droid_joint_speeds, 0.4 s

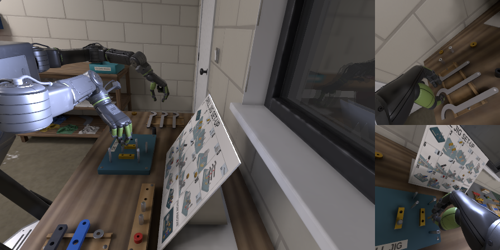R joints 90 23 -95 114 -124 104 -63, 458 -69 101, 0 0 -100, 87 -49 0, 3, tips 15 38 124, 24 55 125, 6 56 126, -10 43 56, -22 42 51. L joints 90 64 -90 97 68 -60 39, 559 345 124, 0 0 -100, -100 -1 0, 26, tips 15 -26 124, 24 -67 126, 6 -68 126, -10 -40 66, -21 -39 60. Torso joints 422. Base. Camera 638 -717 478, 7 90 -43, 100 -5 6

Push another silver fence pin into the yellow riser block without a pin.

[0.17, -0.14, -0.24, -0.02, 0.15, -0.13, 0.22, 1.00, 0.000, 0.000, 0.000, 0.000, 0.000, 0.000, 0.000, 0.000, 0.000, 0.000, 0.000, 0.000, 0.000, 0.000, 0.000, 0.01, 0.00, 0.00, 0.00, 0.00, -0.01, 0.00, 0.73, 0.000, 0.000, 0.000, 0.000, 0.000, 0.000, 0.000, 0.000, 0.000, 0.000, 0.000, 0.000, 0.000, 0.000, 0.000, -0.004, 0.000, 0.000, 0.000]
